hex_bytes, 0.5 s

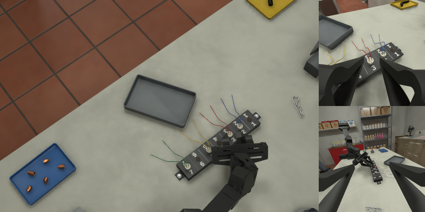R 385 1164 672, -87 11 -48, -47 6 88, 66. L 153 1318 521, -8 64 76, 100 2 9, 30. Camera 1385, -4 90 43, 100 4 0

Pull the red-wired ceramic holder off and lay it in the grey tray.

8008008008008008000007487C79BB7DD7667E48CA
